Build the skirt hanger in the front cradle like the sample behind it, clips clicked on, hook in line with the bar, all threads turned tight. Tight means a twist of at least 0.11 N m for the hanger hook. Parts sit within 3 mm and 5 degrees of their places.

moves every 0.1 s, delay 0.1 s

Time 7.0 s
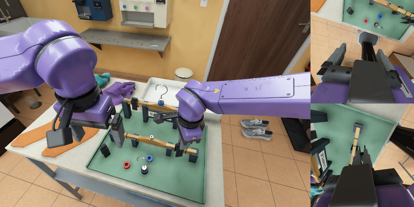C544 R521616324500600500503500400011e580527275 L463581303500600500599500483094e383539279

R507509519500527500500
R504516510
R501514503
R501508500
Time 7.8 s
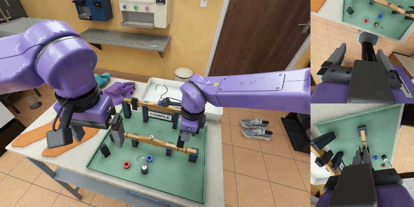C544 R524619330499600500473500404011e579529277 L463581303500600500599500483094e383539279

hold
R500500499
R500498499
R502497496
R503497494
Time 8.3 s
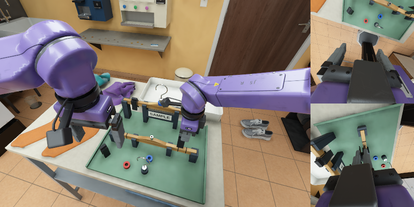C544 R524619330500600500473500404011e579529276 L463581303500600500599500483094e383539279

R505498491500500499500
R505500491
R504503494
R502506497
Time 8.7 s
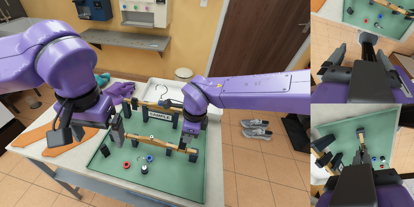C544 R525619327500600500473500404011e581528275 L463581303500600500599500483094e383539279

R500506499
R500505499
R500503499
hold
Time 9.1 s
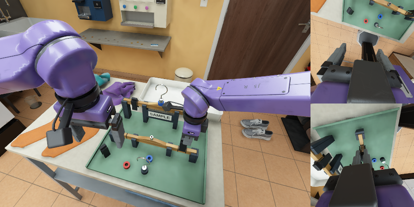C544 R526620327501600500473500404011e581528275 L463581303500600500599500483094e383539279

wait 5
R500500501
R500501501
R500504501499499500500
R500506500
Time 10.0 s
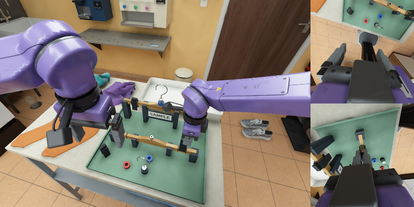C544 R526621327501600500473500404011e581529276 L463581303500600500599500483094e383539279

R500505500
hold
hold
hold
R500505500501501501500
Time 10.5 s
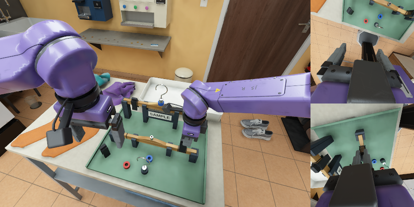C544 R526622327501600499473499404011e580530277 L463581303500600500599500483094e383539279

R500510500
R500517500
R500521499e496506507
R500521499
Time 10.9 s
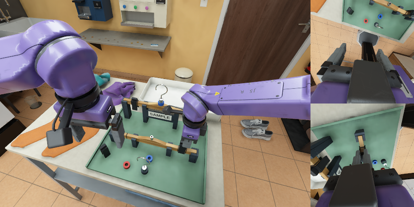C544 R525627327500600500473500404011e580531278 L463581303500600500599500483094e383539279

R500518499
R500515500
R500513500
R500512500
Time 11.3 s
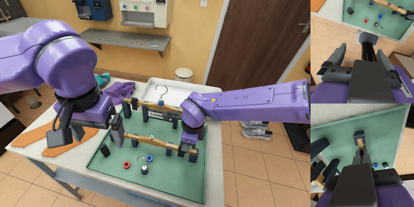C544 R526632327500600500473500404011e580533280 L463581303500600500599500483094e383539279

R500514500
R500515500
hold
R500514500
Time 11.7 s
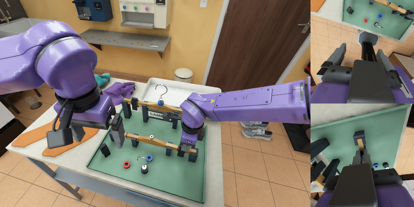C544 R525632328500600501472501404011e579533281 L463581303500600500599500483094e383539280

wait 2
R500509500
R500503500
R500499500
R500496500
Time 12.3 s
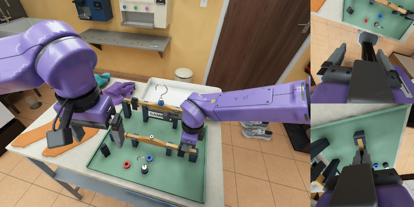C544 R526632327500600500472500404011e580533280 L463581303500600500599500483094e383539279

R500495500
hold
hold
hold
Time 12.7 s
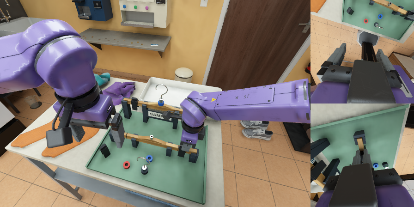C544 R526631327500600500472500404011e580533280 L463581303500600500599500483094e384539279

hold
R500502500
R500503500500500500515
hold
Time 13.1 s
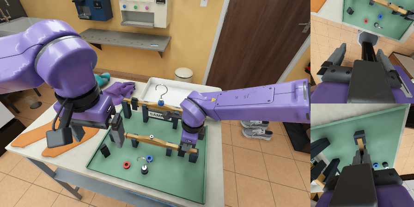C544 R526631327500600500473500404023e580533280 L463581303500600500599500483094e383539279

hold
R500501500
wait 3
R494487499500495500500 L484500504500495500500
R487476498500488500504 L468500509500491500500e479525490
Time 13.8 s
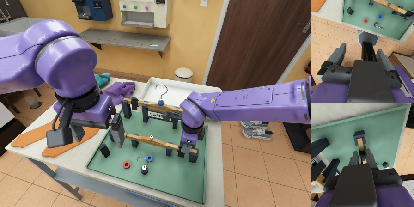C544 R526632327500600500473500404026e579533280 L463581303500600500599500484094e383540279

R473471497501476501500 L450500514500485500500e470537483
R461476496500464500503 L439500516500483500500e469543480
R453484495500456500500 L434500517500481500500e471546478
R451490495500454500504 L435501517500481500500
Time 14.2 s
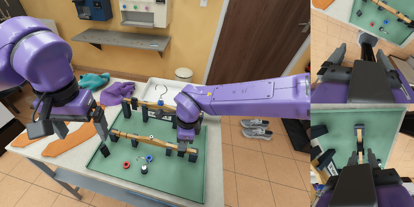C544 R517623326500600500501500400033e575531280 L447581308501600500600499499094e373553273

R458495496500461501500 L445501515500483501500
R467497497500468501500 L459501512500487501500e490520484
R474499497500474500500 L476500507500492501500e495508489
R477499497500477500500 L489499504500496501500
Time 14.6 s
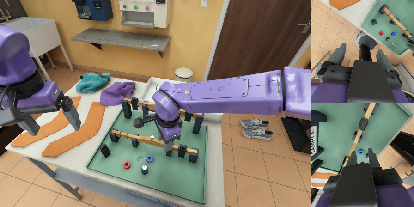C544 R503621325500600500544500410037e568533283 L430581313501600500598499517094e369562267

R483500498500483500500
R490500499 L499500500
hold
hold
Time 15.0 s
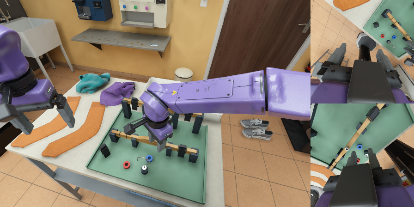C544 R498621324500600500560500420037e565534285 L428581313500600500598500520094e368562266

hold
hold
L500500500
R498505500500498500500
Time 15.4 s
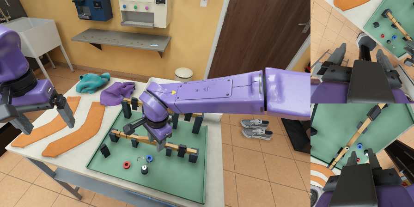C544 R497621324500600500560500420037e565534285 L428581313500600500598500520094e368562266

R494518500500494500500e492507505
R489532499500489500503e486515511
R484545498500485500500e482522515
R483548498500484500500e481526516
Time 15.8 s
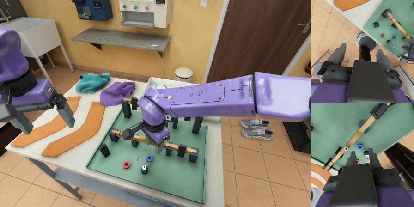C544 R494629324500600500568500427040e561538288 L428581313500600500598500520094e368562266

R486544499500487501500e484524514
R491533499500491501500
R496519499
R499508499
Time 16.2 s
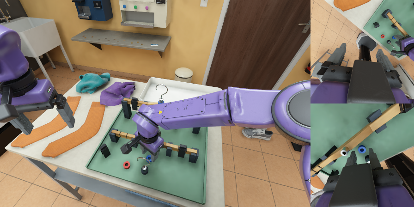C544 R491642324500600499576500435040e557545292 L428581313500600500598500520094e368562266

hold
hold
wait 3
R500507500
R500514500500499499500
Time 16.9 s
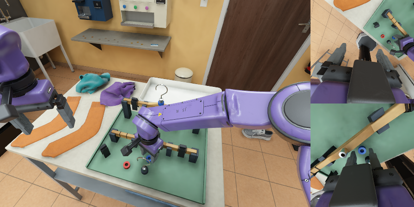C544 R491642324499600500577500436040e556546292 L428581313500600500598500520094e368562266

R500518500
R500516501
R500510500
hold
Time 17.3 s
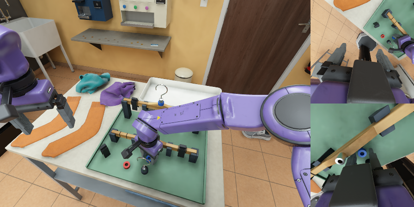C544 R491648324500600499577499436040e555549293 L428581313500600500598500520094e368562266

R500501500
R500500500501500500480
hold
hold
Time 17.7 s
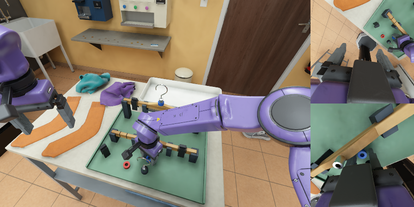C544 R490648324500600500577500436040e555549293 L428581313500600500598500520094e368562266

hold
hold
hold
hold
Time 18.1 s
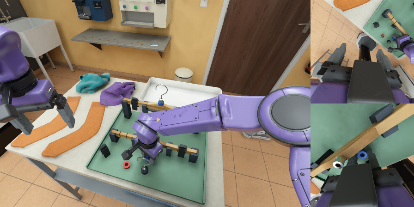C544 R490648324500600500577500436026e555549293 L428581313500600500598500520094e368562266

hold
R500500500500500500492
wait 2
R500486500
R500472500
R500456500
R501448500
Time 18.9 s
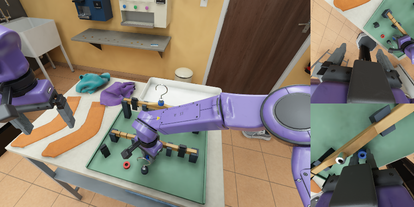C544 R490643324500600501577500436026e556545291 L428581313500600500598500520094e368562266

R501443502e507473485
R502445508e505476486
R504460520499501500500
R507478531
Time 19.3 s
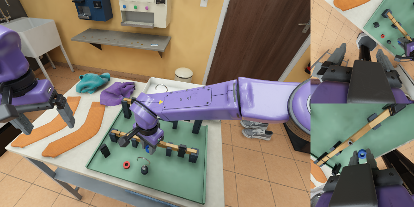C544 R491625325500600501577500436026e559537287 L428581313500600500598500520094e368562266

R507497533
R506508528
R503509517
R502506507
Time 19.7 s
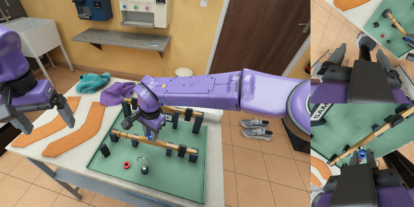C544 R493623335500600499577500436026e557541289 L428581313500600500598500520094e368562266

hold
hold
hold
hold
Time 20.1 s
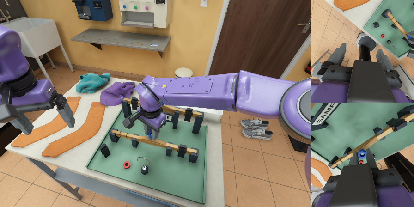C544 R493624336500600500577500436026e557542290 L428581313500600500598500520094e368562266

hold
hold
R500505500
R499510500
R499514500
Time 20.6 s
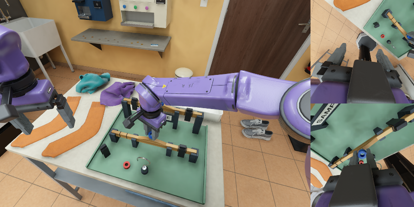C544 R493625336500600500577500436026e557542290 L428581313500600500598500520094e368562266

R500514500500499500500
R500510500
R500506499
hold
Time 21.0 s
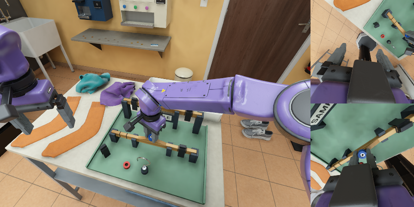C544 R493629336500600500577500436026e557544291 L428581313500600500598500520094e368562266

hold
hold
hold
R501500500500500500513
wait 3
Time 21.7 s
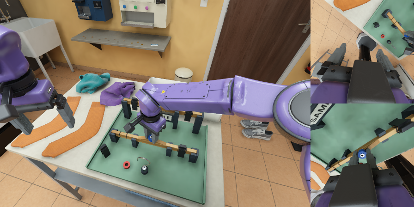C544 R493629336500600500577500437026e557544291 L428581313500600500598500520094e368562266

R500500500
hold
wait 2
R502485499 L504509503500487500493
R507471497 L507518507500474500483e501508508
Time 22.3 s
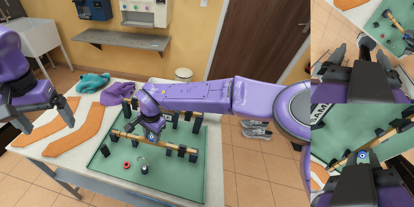C544 R493629336500600500577500437039e557544291 L428581313500600500598500520094e368562266

R520462491 L511529510500460500500e501511510
R535465483e534471480 L513534512500453500491e502510511
R548474477e546473476 L515536513500449500500
R555483473e551477473 L516537513500447500490
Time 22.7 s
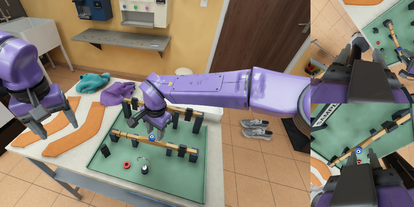C544 R500618333500600500577500437039e567535285 L431590317500600500580500560068e369565270

R558490471e553483471 L516537513500447500500
R559493470e553486468 L515538514500447500490
R559494470499500500500e552490465 L514538514501447500500
R559494470e551493462 L514538514501446499491
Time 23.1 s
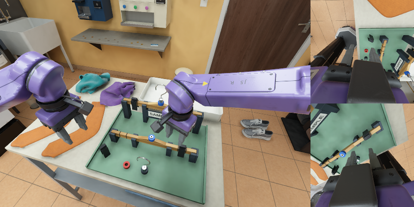C544 R519614324500600501577501436039e585530275 L436603321499600499532501595048e370565274

R559494470e549496459 L515538513501446499500
R559494470 L515537513501447500491
R558494471 L515538513500448500500
R555494472 L514538513500450500496
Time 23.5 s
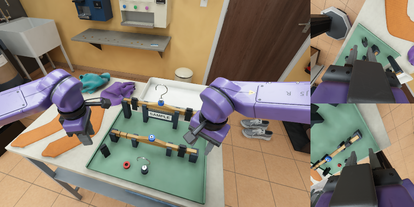C544 R538612314499600501577501437039e601529260 L441616326500600500471500596030e372565279

R546495477 L511536511500458500500
R536497481 L508531508501468500500
R522498489 L504521505501481500500
R511499494
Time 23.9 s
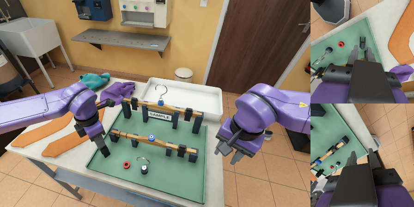C544 R553610307499600500577501437039e611532248 L444627329500600499432500573026e375565284

hold
hold
hold
hold
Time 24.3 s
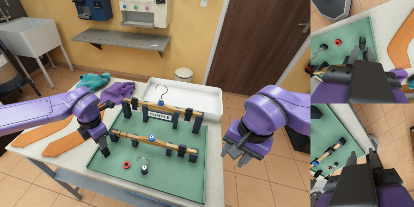C544 R555610306500600500577500437039e611533248 L445629329500600500428500570026e375566284

hold
L500508500
L500516500
L500520500
L500517500
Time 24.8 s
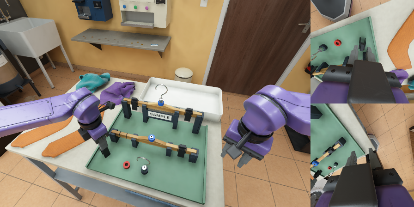C544 R555610306500600500577500436039e611532248 L445632330500600500428500570026e375566284

L500511500
hold
hold
L500500500500500500474
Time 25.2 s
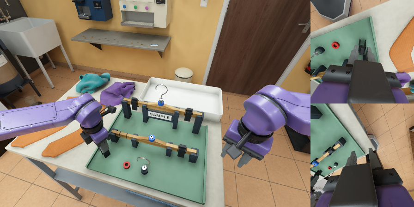C544 R555610306500600500577500436039e611532248 L445635329500600500428500570026e375567285

hold
hold
hold
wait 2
L501484501500502500500
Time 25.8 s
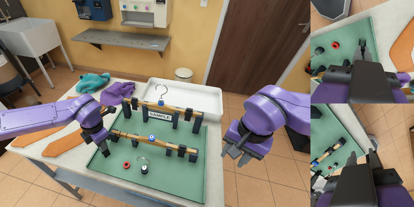C544 R555610306500600500577500436039e611532248 L445635330500600500428500570011e375567285

L503469502500505500500
L510456508500517500500
L518455514500530500500
L525462520500541500500
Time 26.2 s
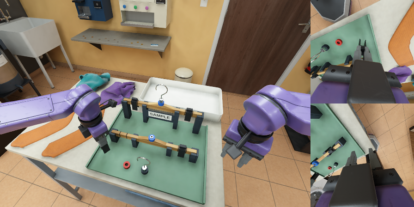C544 R555610306500600500577500436039e611532248 L447624332500600500440500580011e377562286

L528471523500546500500
L529479524500548500500
L528485524500549500500
L527493522501546499500
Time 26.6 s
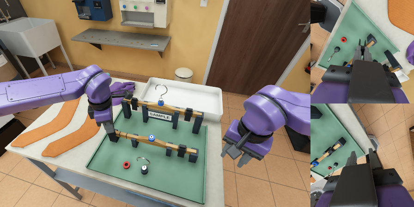C544 R555610306500600500577500436039e611532248 L456615339500600500490500599011e386554294

L523502519501540499500
L516512513501527499500
L508517507500514500500
L502515502500505500500
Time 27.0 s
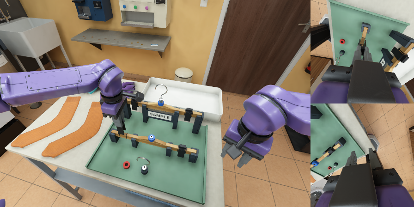C544 R555610306500600500577500437039e611532248 L463618344500600500526500597011e392553299

hold
hold
hold
hold
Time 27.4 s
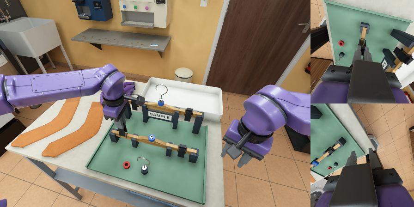C544 R555610306500600500577500436039e611532248 L463620345500600500527500596011e392554300

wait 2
L500503499
L500505499
L500507499
L500507500
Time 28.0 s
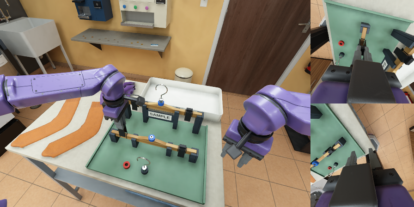C544 R555610306500600500577500436039e611532248 L463621344500600500527500596011e392554300

hold
L500503500
hold
hold
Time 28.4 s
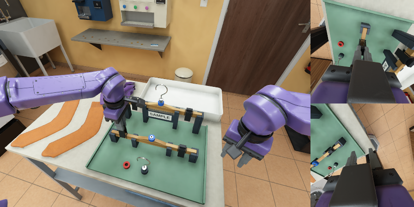C544 R555610306500600500577500436039e611532248 L463622344500600500527500596011e392555300

hold
L500505500
L500510501499500500500
L500517500
L500521500
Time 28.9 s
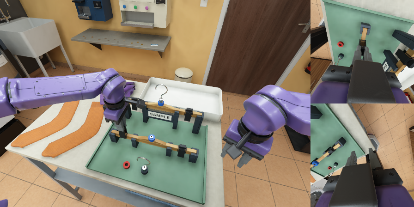C544 R555610306500600500577500436039e611532248 L463624345500600500527500596011e393556301

L500521500
L500517500
L500514500e500509503
L500512500
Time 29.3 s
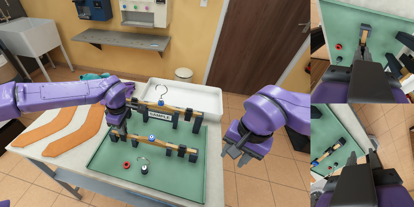C544 R555610306500600500577500436039e611532248 L463631345500600499527501596011e393558302

L500512500
L500515500
hold
L500515500499500500500
